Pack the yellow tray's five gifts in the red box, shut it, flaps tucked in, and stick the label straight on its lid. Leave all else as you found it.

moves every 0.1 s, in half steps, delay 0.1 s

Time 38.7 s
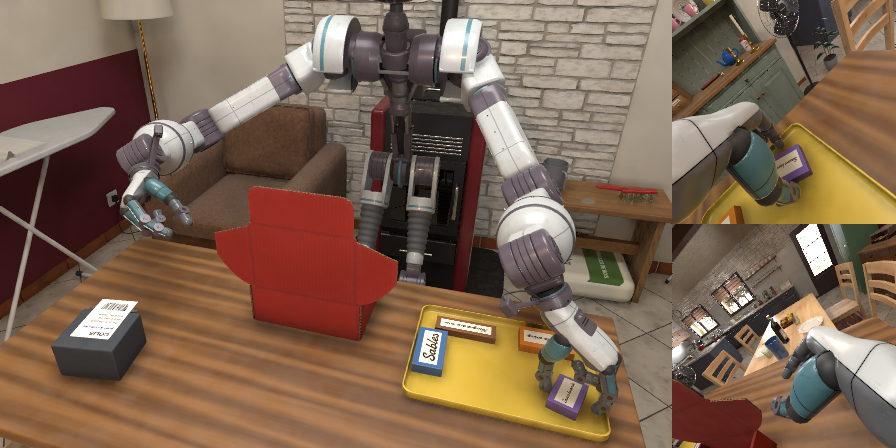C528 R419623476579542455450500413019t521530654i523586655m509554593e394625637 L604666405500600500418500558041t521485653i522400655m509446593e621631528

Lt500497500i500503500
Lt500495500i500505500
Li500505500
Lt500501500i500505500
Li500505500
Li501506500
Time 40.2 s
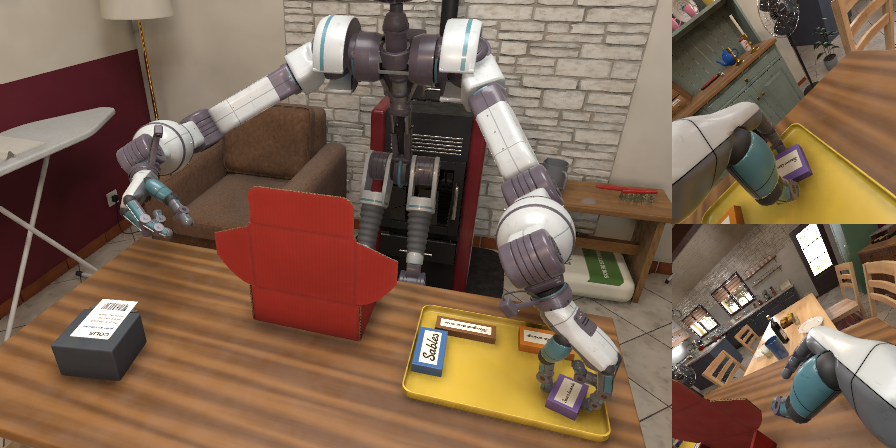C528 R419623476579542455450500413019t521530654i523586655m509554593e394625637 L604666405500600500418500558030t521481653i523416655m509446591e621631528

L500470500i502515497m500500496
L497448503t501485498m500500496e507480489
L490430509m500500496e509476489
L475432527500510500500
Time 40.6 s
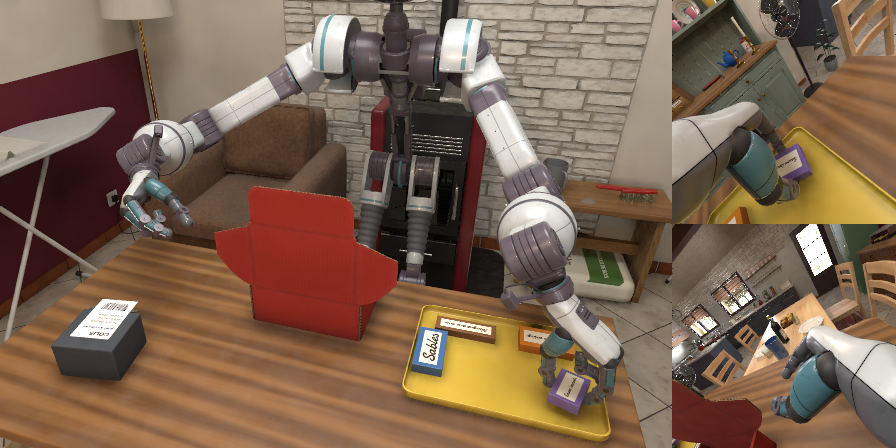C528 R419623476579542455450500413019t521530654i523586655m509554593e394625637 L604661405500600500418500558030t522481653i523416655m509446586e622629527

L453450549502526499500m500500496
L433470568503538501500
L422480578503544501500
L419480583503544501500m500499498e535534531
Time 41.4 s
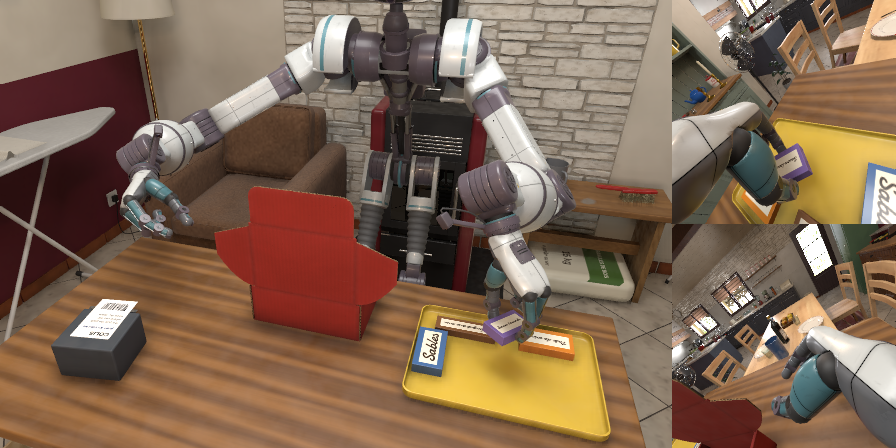C528 R419623476579542455450500413019t521530654i523586655m509554593e394625637 L579647429500600499451501587030t522481653i523416655m509445579e633638536

L416480584503544501500e507516515
L416482584503544501500e502514512
L413482582503544501500e496512508
L409486575503540501500e482512502
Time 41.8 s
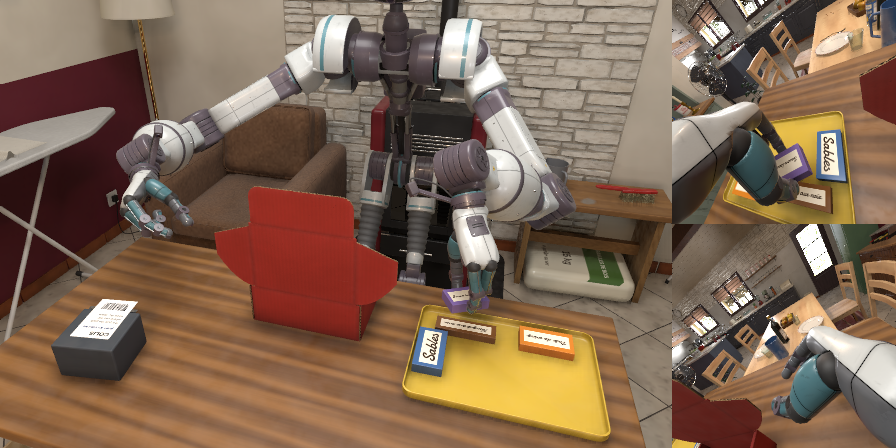C528 R419623476579542455450500413019t521530654i523586655m509554593e394625637 L561642448501600499483501598030t522481653i523416655m509445579e635642540

L401490563503532501500e462510493
L391492552503524501500e443506487
L386498543503518501500
L383498535503516501500
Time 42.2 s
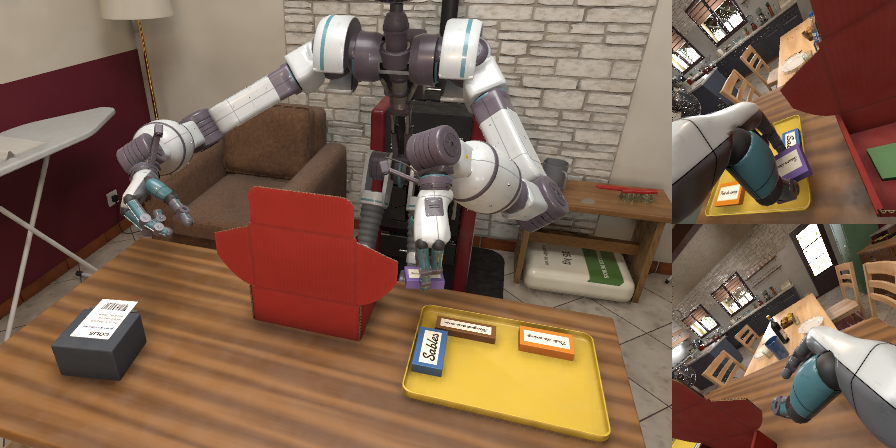C528 R419623476579542455450500413019t521530654i523586655m509554593e394625637 L541641460500600500503500600030t522481653i523416655m509445579e625644538

L384498531502516499500
L384498531500516500500
L386498530501514502500e422496487
L385500533501514502500e423494489
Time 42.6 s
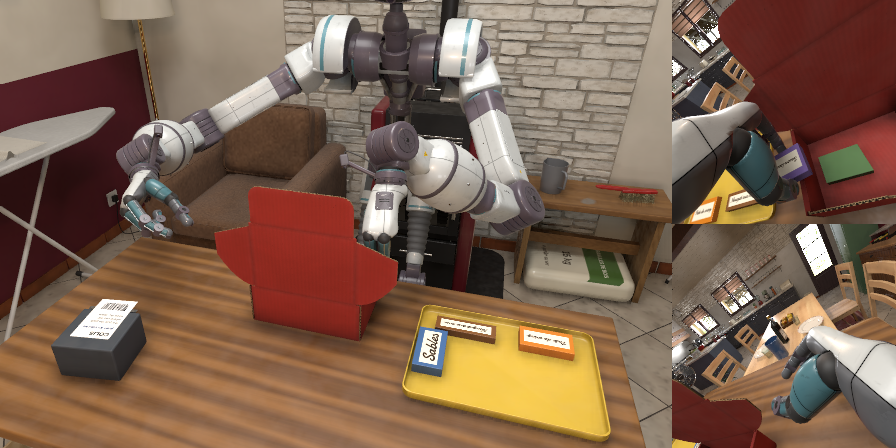C528 R419623476579542455450500413019t521530654i523586655m509554593e394625637 L517641466501600500514500599030t522481653i523416655m509445579e609644535

L386498530500514500500e421492490
L384498531498516501500e418492495
L386498530499514503500e419492497
L396498529501512502500e434480490
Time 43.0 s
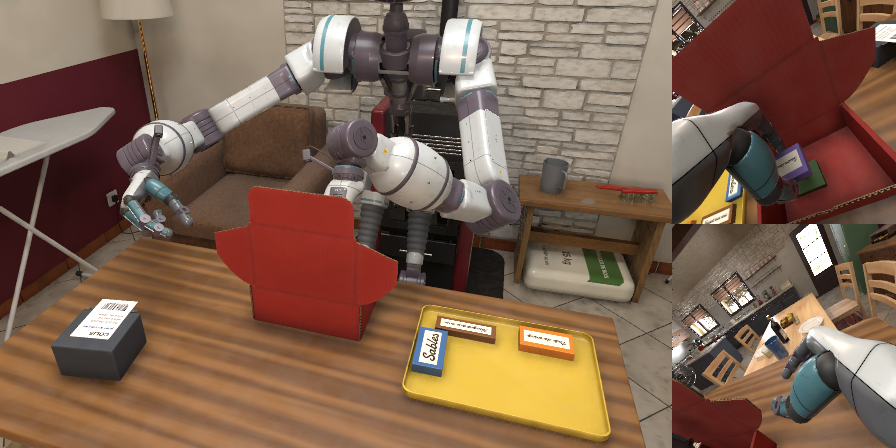C528 R419623476579542455450500413019t521530654i523586655m509554593e394625637 L494641472501600500524500597030t522481653i523416655m509445579e593642533

L416500525501510502500e463462476
L445498513498508501500e488458475
L477498505e501474485
hold
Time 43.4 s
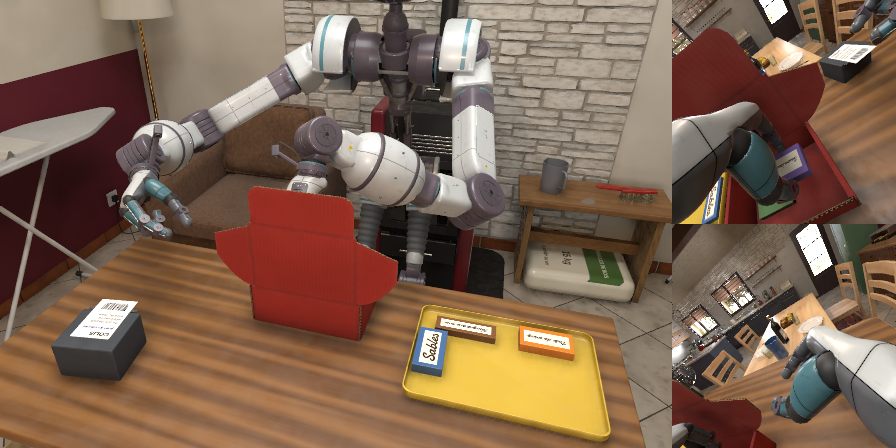C528 R419623476579542455450500413019t521530654i523586655m509554593e394625637 L479640476501600500530500596030t522481653i523416655m509445579e587636530

hold
hold
L500514494501500502500
L499530490
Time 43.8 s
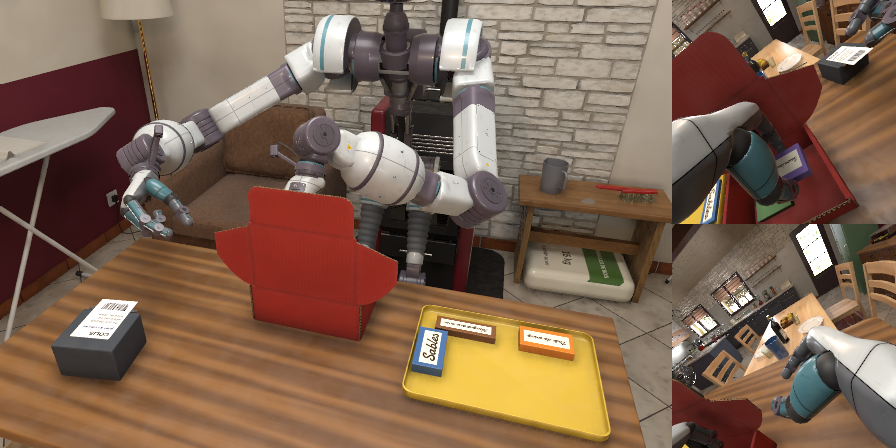C528 R419623476579542455450500413019t521530654i523586655m509554593e394625637 L479640476500600500530500595030t522481653i523416655m509445579e588635529

L501556489501500502500
L501570496501500502500
L502582499
L500578500
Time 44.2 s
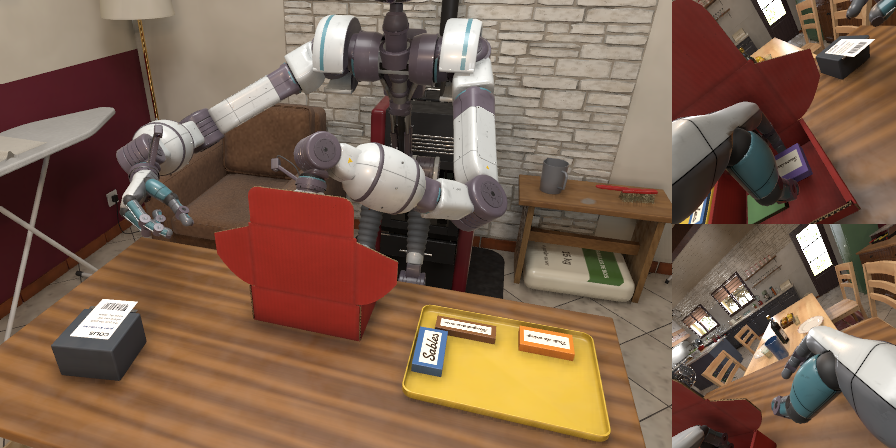C528 R419623476579542455450500413019t521530654i523586655m509554593e394625637 L479650475500600501530500595030t522481653i523416655m509445579e589639532

L500566500e513524515
L500552500e512516511
L502534499
L501522502
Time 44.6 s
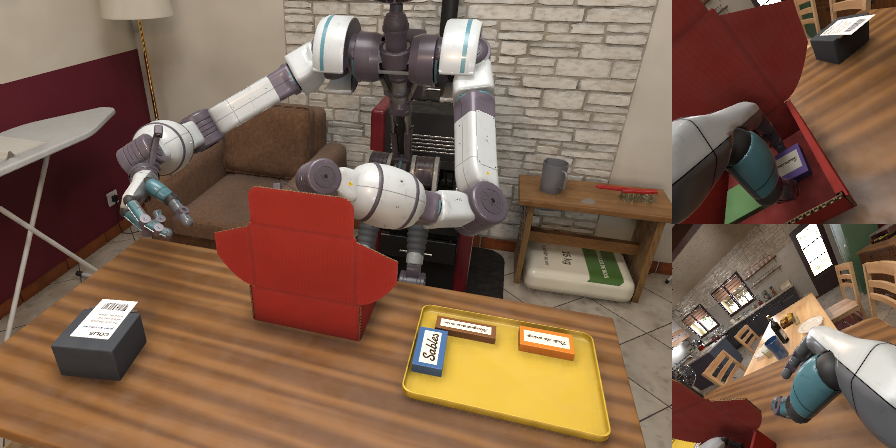C528 R419623476579542455450500413019t521530654i523586655m509554593e394625637 L479665475499600501530500595030t522481653i523416655m509445579e592645536

L501510502
hold
hold
Lt501489499i501511497
L500498500t500496500i500504499
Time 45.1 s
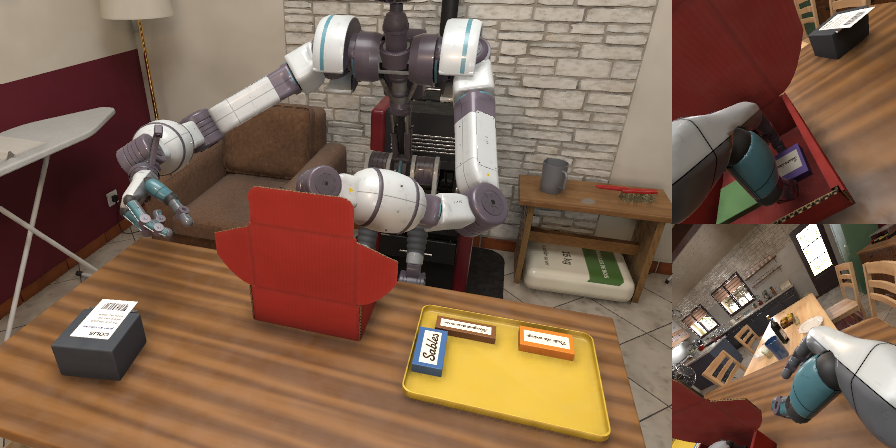C528 R419623476579542455450500413019t521530654i523586655m509554593e394625637 L479667475499600500530500595030t522481653i523416655m509445579e592646536

L500496500t500501500i500499500
L500492500
L500476500t500501500i500499500
L501454502
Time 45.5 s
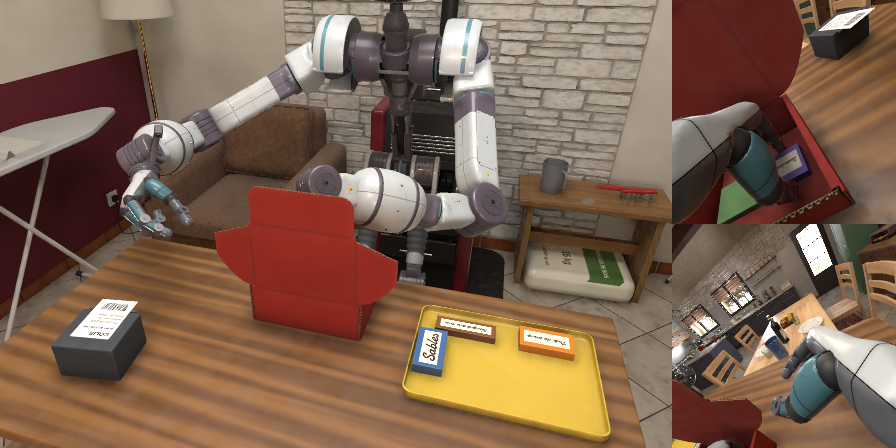C528 R419623476579542455450500413019t521530654i523586655m509554593e394625637 L479666475499600500530500595033t521483653i523414655m509445579e592645536

L501428504t500503500i500497500
L502412506t500505500i499491500m500501505e490464474
L508404504t500507500i499486500m500500507
L519406500t500507500i499487500m500500507
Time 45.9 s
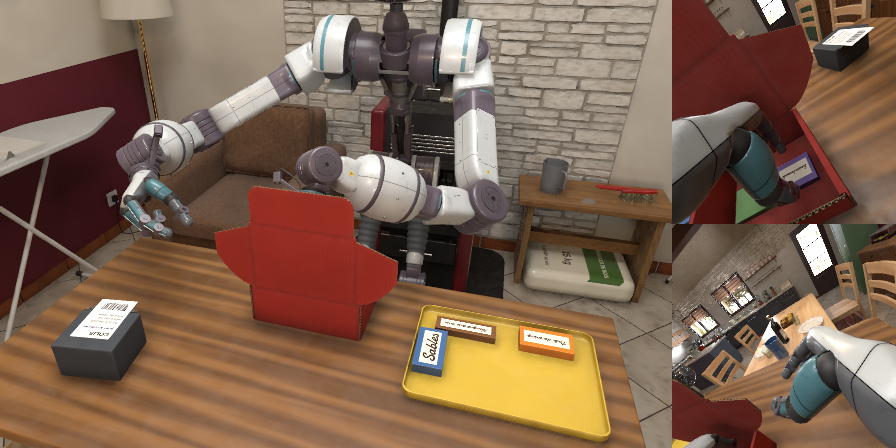C528 R419623476579542455450500413019t521530654i523586655m509554593e394625637 L479651476499600500530500595039t521486653i522408655m509446582e590639531

L551436490502506499500t500504500m500500508
L586464479502514499500t500501500m500500506
L612492470502518499500t500499500m500500505e606498497
L618500468500518500500t500497500e614498503
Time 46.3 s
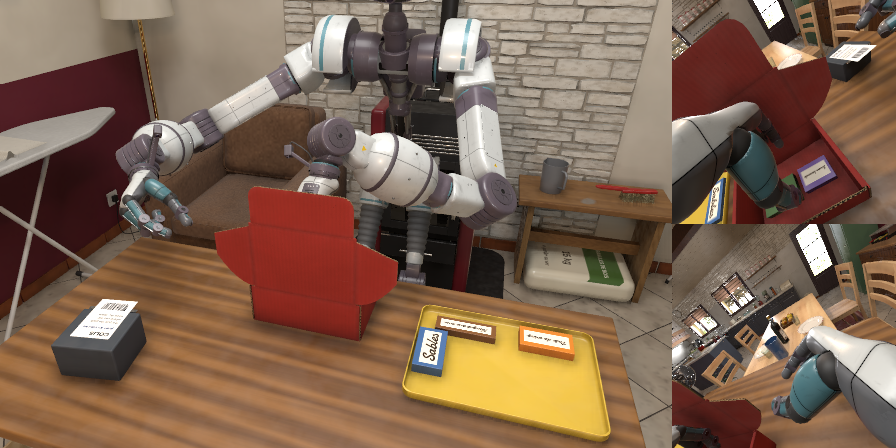C528 R418624476579542455450500413019t521530654i523586655m509554593e394625637 L488640474499600500534500594049t521491653i521398655m509446591e597637529

L617504467500518500500t500497500e614496510
L616504467502518499500t500497500
L616502467502518499500
L616504469502518499500
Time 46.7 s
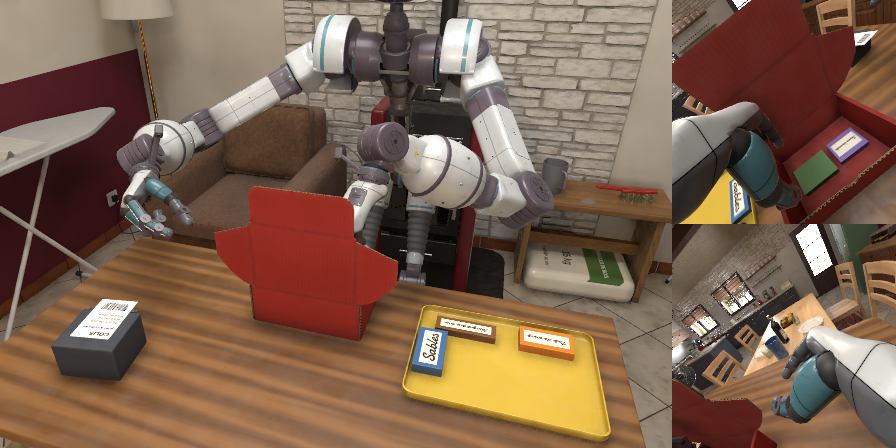C528 R419623476579542455450500413019t521530654i523586655m509554593e394625637 L514640467500600500547500588046t521488653i521398655m509446593e624636532

L616504469501518502500
L615504467501518502500
L610508463500522500500
L597510456502528499500
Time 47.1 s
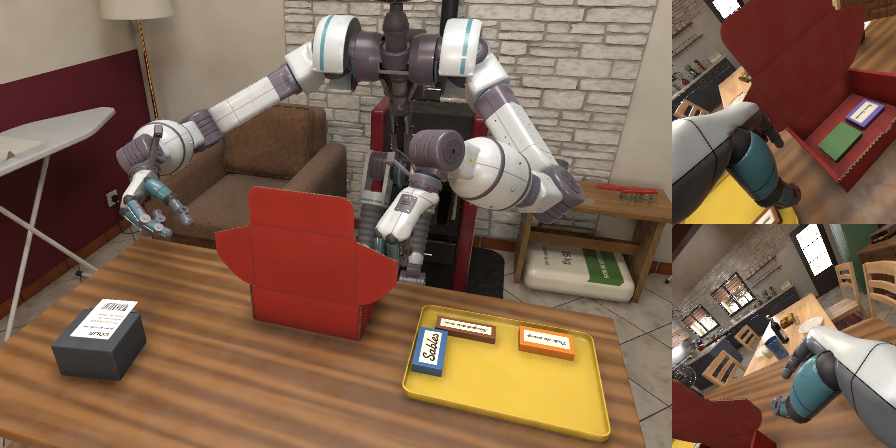C528 R419623476579542455450500413019t521530654i523586655m509554593e394625637 L534640462499600500557500582046t521487653i521398655m509446593e639634536

L570514457502540499500
L543514457501550502500
L523516461501556502500
L514518460500558500500
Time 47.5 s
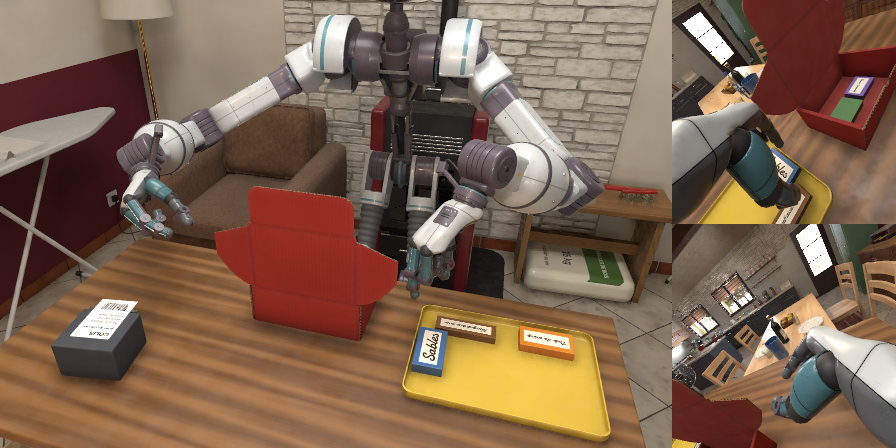C528 R419623476579542455450500413019t521530654i523586655m509554593e394625637 L550643453500600500580500561046t521487653i521398655m509446593e649629538

L508518460500558500500
L504518461500556500500
L502518460500556500500
L500518460500558500500
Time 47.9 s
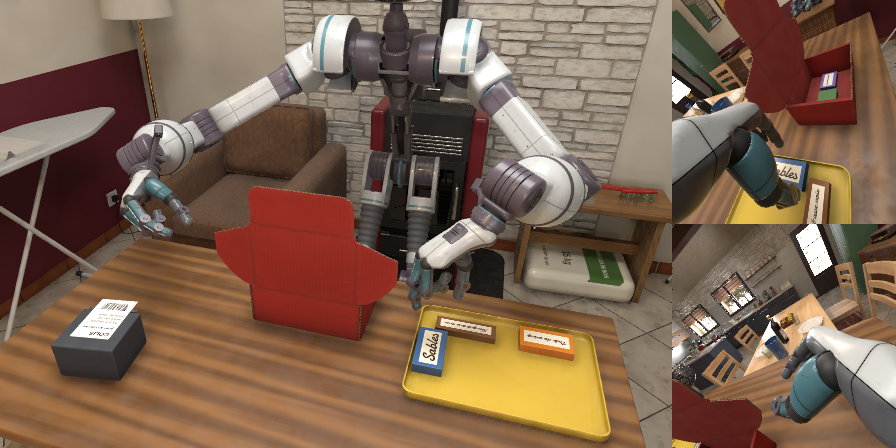C528 R419623476579542455450500413019t521530654i523586655m509554593e394625637 L552647445500600500597500525046t521487653i521398655m509446593e641626531

L502518460500558500500
L502518460499556498500
L499524465499548498500
L500530473499540498500
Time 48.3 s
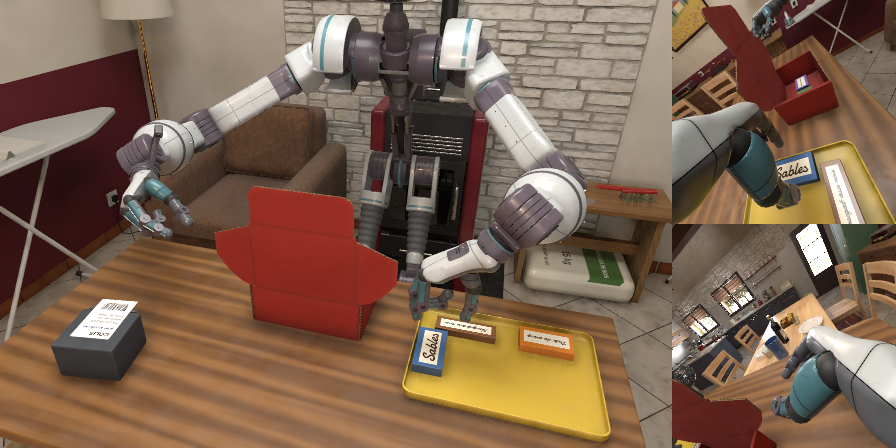C528 R419623476579542455450500413019t521530654i523586655m509554593e394625637 L552650437499600500599501486046t521487653i521397655m509446593e627619523

L500536485499524498500
L500536494
L502524499
hold
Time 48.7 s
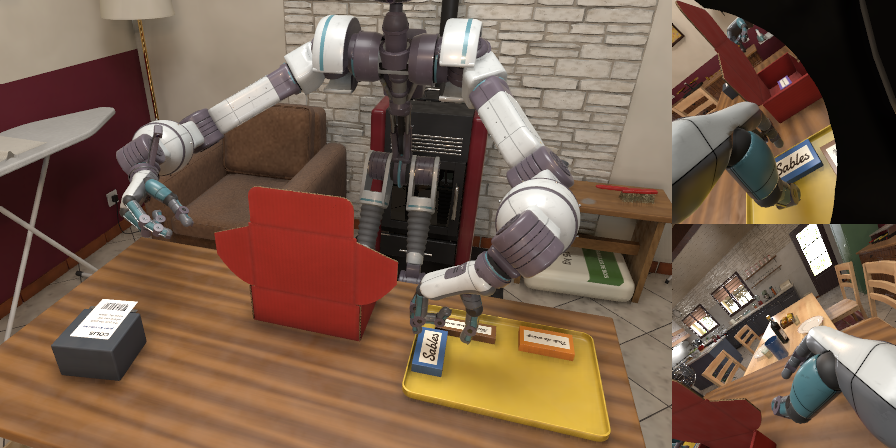C528 R419624476579542455450500413019t521530654i523586655m509554593e394625637 L552657434500600501596500471046t521487653i521397655m509446593e621617521

L500500500
hold
hold
hold
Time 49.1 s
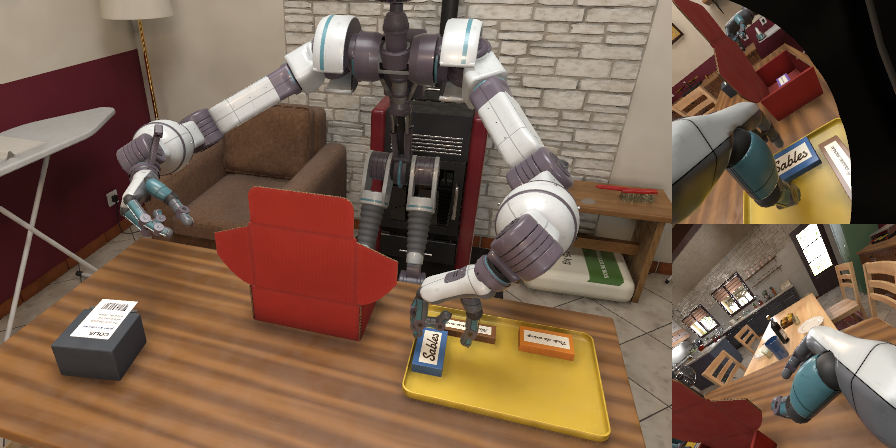C528 R419623476579542455450500413019t521530654i523586655m509554593e394625637 L552658434500600500596500472046t521487653i521397655m509446593e621618522

hold
L498504501
L497508499
L495512497
L497512497
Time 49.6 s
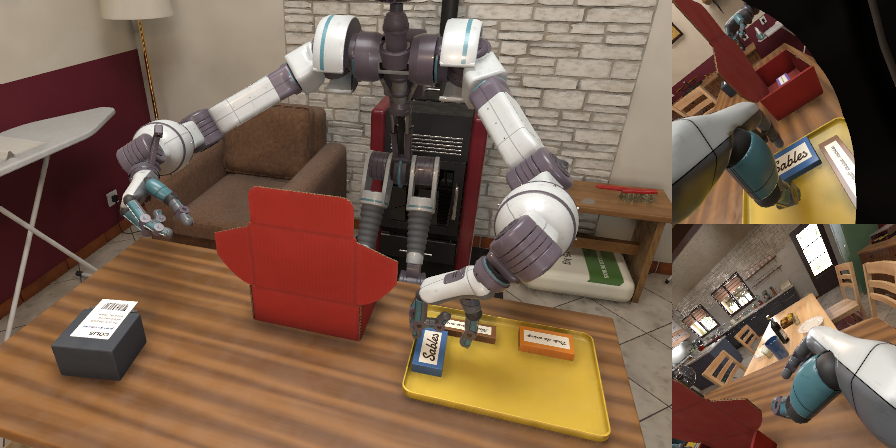C528 R419623476579542455450500413019t521530654i523586655m509554593e394625637 L552659434500600500596500472046t521487653i521397655m509446593e621618522

L497512499
L500512500
L500512500
L500512500
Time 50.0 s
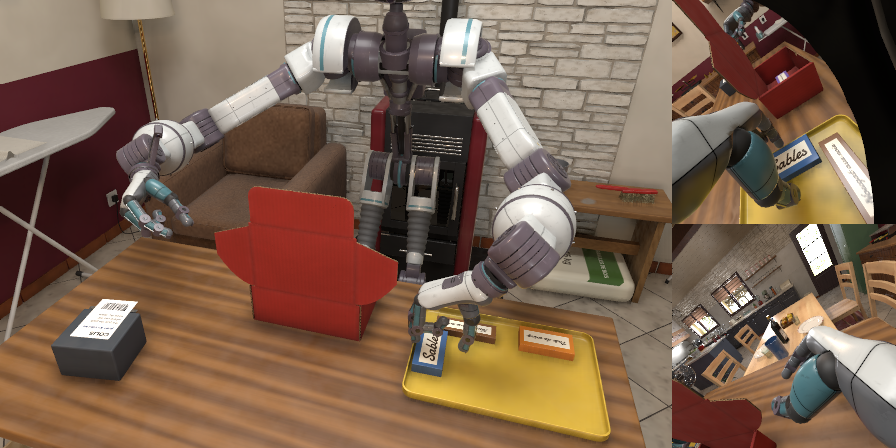C528 R419623476579542455450500413019t521530654i523586655m509554593e394625637 L551661434500600500596500472046t521487653i521397655m509446593e620619522

L500512500
L500510500
L500500500
hold
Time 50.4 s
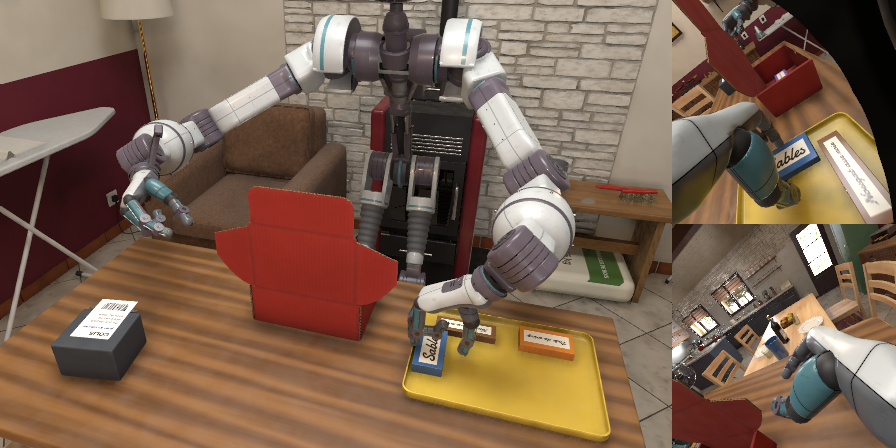C528 R419623476579542455450500413019t521530654i523586655m509554593e394625637 L551663434500600500596500472046t521487653i521398655m509446593e620619522

Li500499499
hold
hold
hold
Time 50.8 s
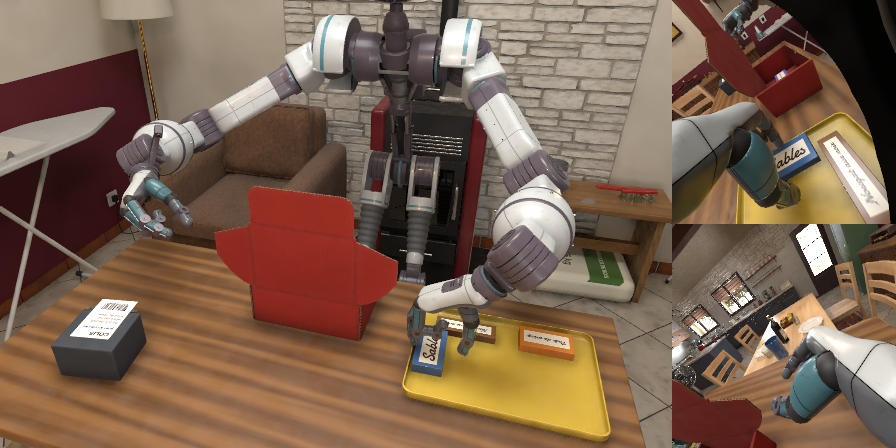C528 R419623476579542455450500413019t521530654i523586655m509554593e394625637 L551663434500600500596500472046t521487653i521397654m509446593e620619522

L510500497498502501500
L519500494i500500501
L527500491
L527500491
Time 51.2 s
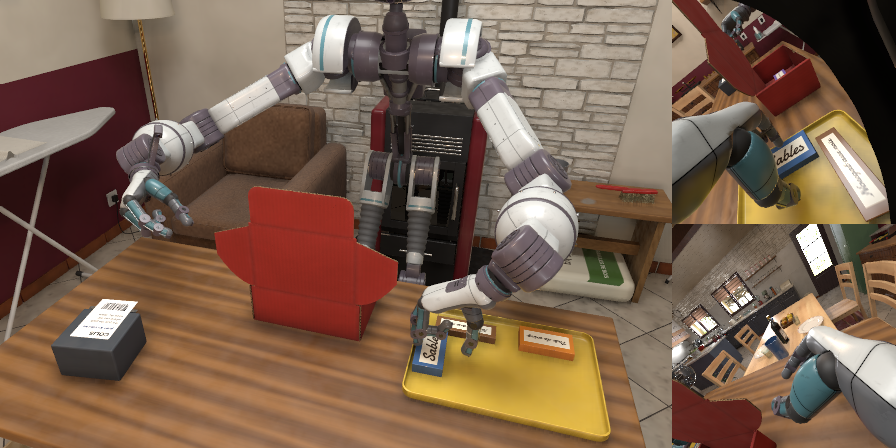C528 R419623476579542455450500413019t521530654i523586655m509554593e394625637 L554662433500600499596500471047t521487653i521395654m509446593e620619522

L527502491i500502500
L521502493
L504500499i500502500
L485500505
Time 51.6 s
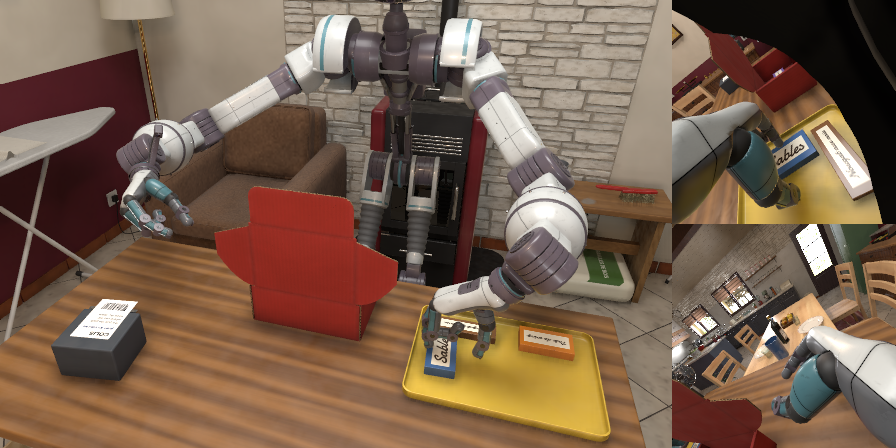C528 R419623476579542455450500413019t521530654i523586655m509554593e394625637 L558662432499600499596500471046t521487653i521397655m509446593e622618522

L479508507
L485516505
L492520502
L498518501
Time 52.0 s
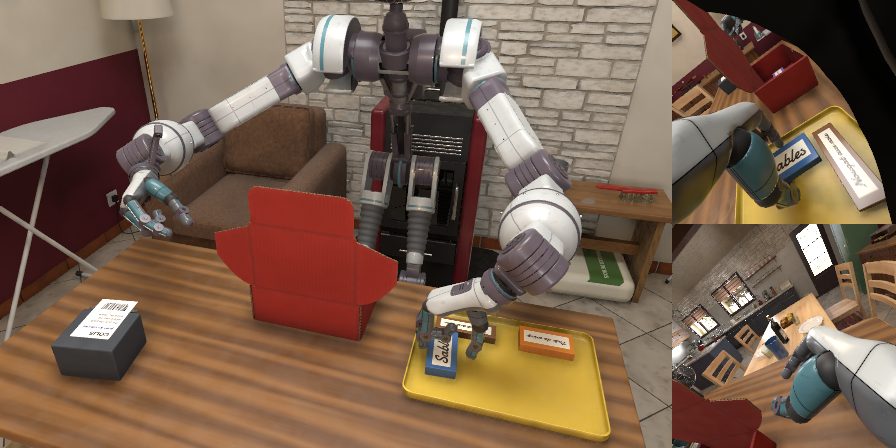C528 R419623476579542455450500413019t521530654i523586655m509554593e394625637 L555664433500600499596500471046t521487653i521398655m509446593e621619522

L500512500
hold
hold
hold
Lt500497500i500503500
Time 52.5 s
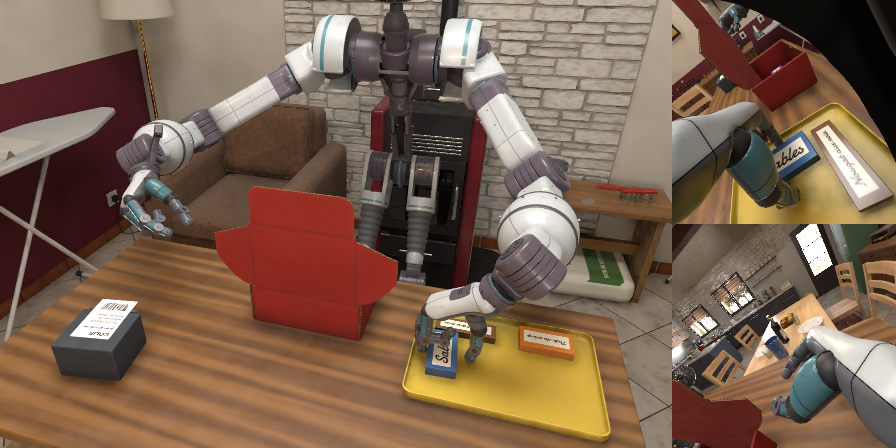C528 R419623476579542455450500413019t521530654i523586655m509554593e394625637 L555666433500600499596500471045t521487653i521398655m509446593e620620523

Lt500495500i500505500
Lt500495500
Lt500496500i500505500
Lt500496500i500505500
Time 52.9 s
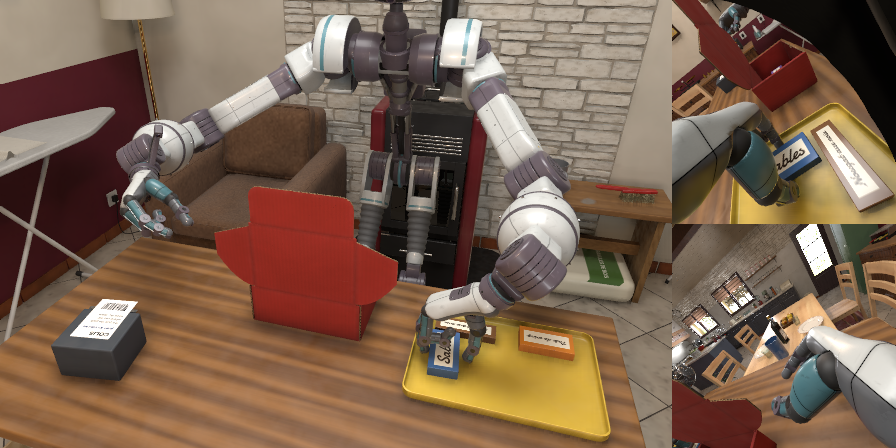C528 R419623476579542455450500413019t521530654i523586655m509554593e394625637 L555666433500600499596500471038t521482653i521403655m509446593e620620523

Lt500496500i500505500
Lt500496500i501506500
Lt500501500i500502500
Lt501495499i501506499m500500499
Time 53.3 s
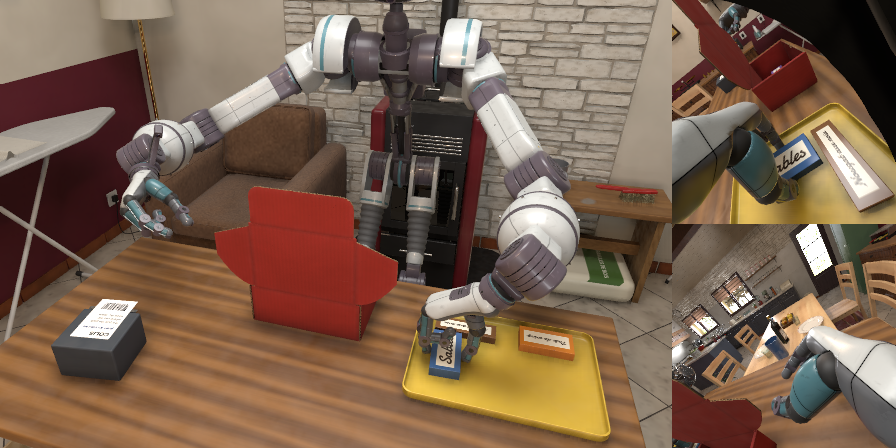C528 R419623476579542455450500413019t521530654i523586655m509554593e394625637 L555666433500600499596500471034t521480653i521406655m509446593e620620523

Lt501489498i501511498m500501496
Lt501485498i502514498
Lm500500496
L500490500t501485498i502515498m500500496
L500472500m500500496
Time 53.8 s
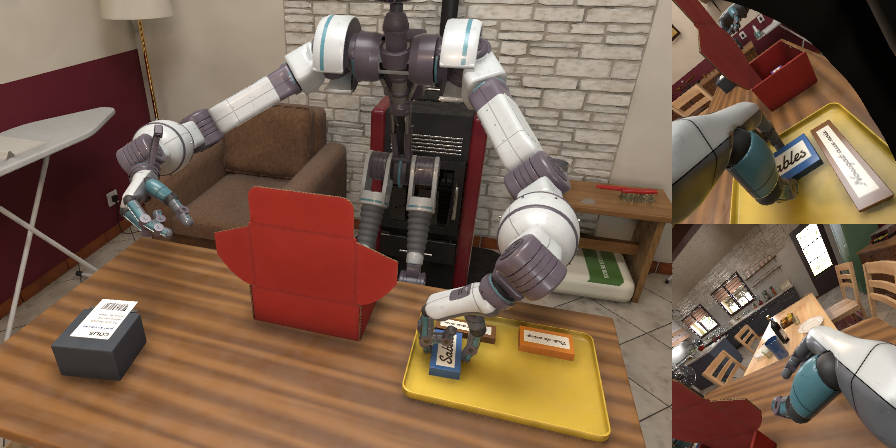C528 R419623476579542455450500413019t521530654i523586655m509554593e394625637 L555666433500600499596500471032t522479653i522408655m509446588e620620523

L499448503m500500496
L497428509
L497430518500488500500m500500496
L497450524500468500500
